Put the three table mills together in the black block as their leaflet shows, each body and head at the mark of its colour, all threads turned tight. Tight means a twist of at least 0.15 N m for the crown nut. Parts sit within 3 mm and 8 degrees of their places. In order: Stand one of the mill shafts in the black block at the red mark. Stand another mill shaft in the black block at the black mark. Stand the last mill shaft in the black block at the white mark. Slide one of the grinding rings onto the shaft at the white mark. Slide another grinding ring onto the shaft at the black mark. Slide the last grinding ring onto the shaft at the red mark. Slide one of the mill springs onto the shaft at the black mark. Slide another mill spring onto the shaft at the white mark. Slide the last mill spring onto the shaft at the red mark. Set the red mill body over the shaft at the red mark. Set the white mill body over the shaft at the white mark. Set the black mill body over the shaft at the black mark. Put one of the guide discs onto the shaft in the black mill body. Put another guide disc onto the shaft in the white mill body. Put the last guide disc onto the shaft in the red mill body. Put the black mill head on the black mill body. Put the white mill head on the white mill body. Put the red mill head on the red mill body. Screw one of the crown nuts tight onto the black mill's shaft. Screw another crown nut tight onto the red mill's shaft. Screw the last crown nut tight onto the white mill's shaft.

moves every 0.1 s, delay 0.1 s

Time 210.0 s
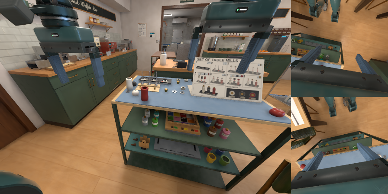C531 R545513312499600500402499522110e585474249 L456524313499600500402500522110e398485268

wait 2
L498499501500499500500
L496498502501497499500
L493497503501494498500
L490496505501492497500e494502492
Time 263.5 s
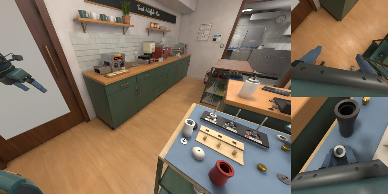C531 R696607318564577502503500400035e627541254 L354556365507593537598500481110e379520277

R493462502
R486453505
R477451508500499500500
R468456512500498500500
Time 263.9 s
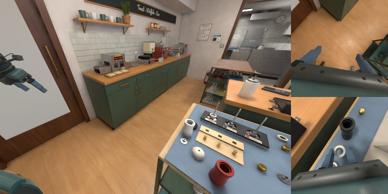C531 R692590319564577502503500400035e628534250 L354556365507593537598500481110e379520278

R462463514499498500500
R457468516499497500500
R452474518500497500500e494483506
R450478518500497500500
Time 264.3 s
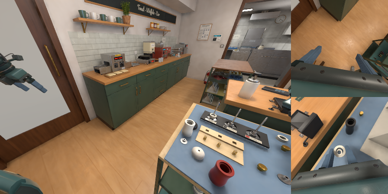C531 R675574326564576505508500400035e628527248 L354556365507593537598500481110e379520277

R449482519500497500500
R448485519500497501500
R448487520500497500500
R448488520499497500500
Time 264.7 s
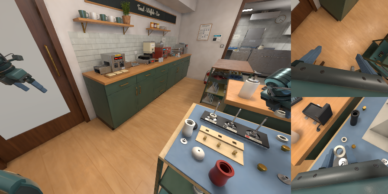C531 R653567334564577508512500401035e625521253 L354556365507593537598500481110e379520277

R447490520500497500500e482489522
R447493519500496500500e481489521
R448498519500496500500
R451505518500497501500
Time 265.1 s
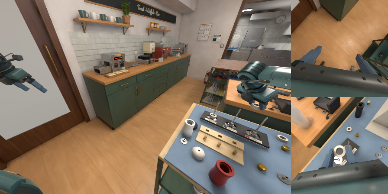C531 R630563342564576511517500402035e617517262 L354556365507593537598500481110e379520278

R465513513500498500500
R481517508
R493512503
hold
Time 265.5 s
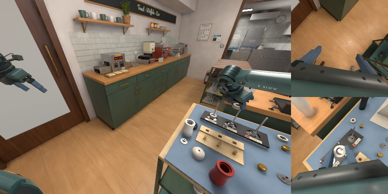C531 R617568347563576513520500402035e611518270 L354556365507593537598500481110e379520277

R500500500
R500500500
R502500500
R509501502500500501500
R518501504
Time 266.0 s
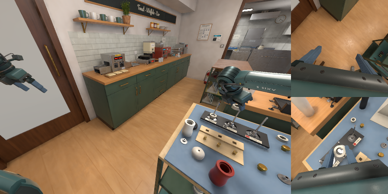C531 R618568347563576513520500402035e611518271 L354556365507593537598500481110e379520277

R522502505
R521503504501500500500
R513510503
R505519501
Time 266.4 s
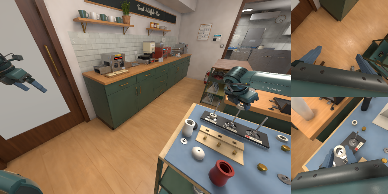C531 R626570349562577513519501402035e612520270 L354556365507593537598500481110e379520277

R501532500
R500542500
R500544500e499516505
R499541500
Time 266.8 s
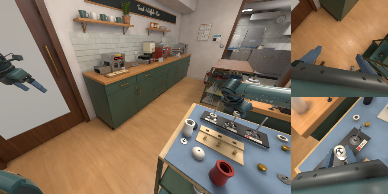C531 R627584349563577513519501402035e613526271 L354556365507593537598500481110e379520277

R499533500
R500525500
R500517500
R499512500
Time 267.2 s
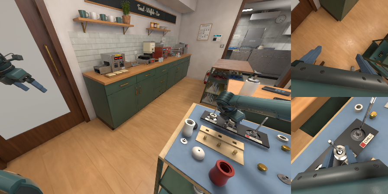C531 R627597349563577513519501402035e612531273 L354556365507593537598500481110e379520277

R500506500500499500500
hold
hold
R500501500500500501514
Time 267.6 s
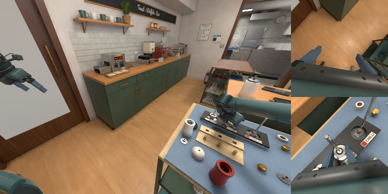C531 R627599349563577514520501402035e612533273 L354556365507593537598500481110e380520278

hold
hold
hold
R500498500
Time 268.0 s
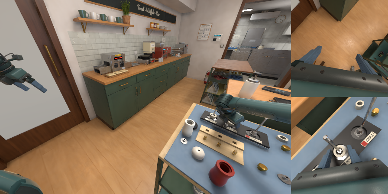C531 R627600349562577514520501402049e612533273 L354556365507593537598500481110e380520278

R500490500
R501479500
R503464501
R508455501
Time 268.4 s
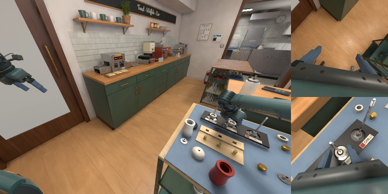C531 R627594349562577514520501402049e613531272 L354556365507593537598500481110e380520278

R517454503499499501500
R528460505499498502500
R540478507499497504500
R548495507499496505503
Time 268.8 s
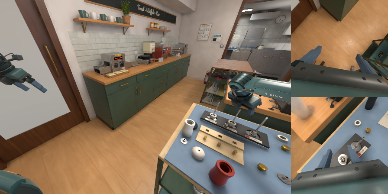C531 R636576351560579515522501403049e614524269 L354556365507593537598500481110e380520278

R551509502498496505500
R551514496498496504500
R549516487499495504500
R545516478499495505500
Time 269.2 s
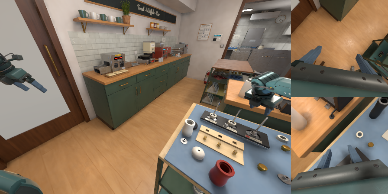C531 R657579350553583516528500404052e616528268 L354556365507593537598500481110e380520277

R541516470498495505500e518505476
R537519466498496504500
R531525468499497503500
R525532473499497503500
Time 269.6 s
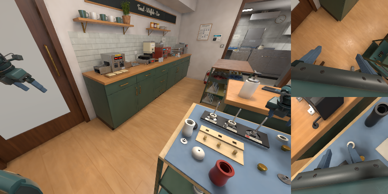C531 R674586338546587517534500406052e623531259 L354556365507593537598500481110e380520278

R516531484499498502500
R507525493
R501514498
R501504499500500500500
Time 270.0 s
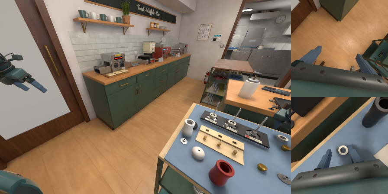C531 R680598332544588517536500407052e627537254 L354556365507593537598500481110e379520277

hold
hold
R500505498
R501511495
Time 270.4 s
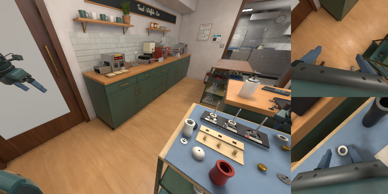C531 R680599332544588517536500407052e627537254 L354556365507593537598500481110e380520278

R502516494
R501518496
R500515498
R500510500
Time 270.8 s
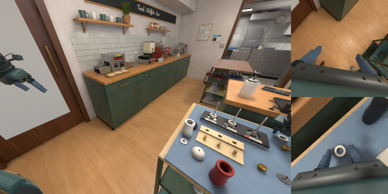C531 R680605330544588517536500407052e627540253 L354556365507593537598500481110e380520278

hold
hold
R500500500
R500500500500500500460
R500500500500500500460
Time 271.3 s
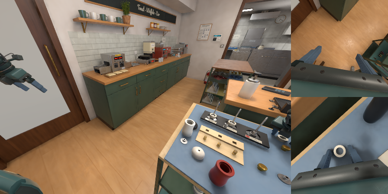C531 R681607330544588517536500407052e627541253 L354556365507593537598500481110e380520278

R500500500500500500460
R500500500500500500461
hold
hold
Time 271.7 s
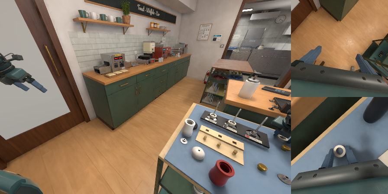C531 R681607330544588517536500407035e627541253 L354556365507593537598500481110e380520278

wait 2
R500491500
R499480500
R498466500
R496456500500499500500
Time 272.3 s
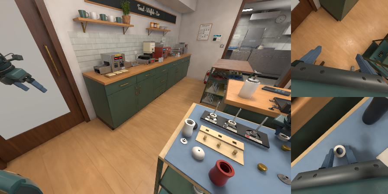C531 R680603330544588517536500407035e627539252 L354556365507593537598500481110e379520277

R493451500
R488450499500499500500
R482453499500498500500e502479491
R475456499500497500500
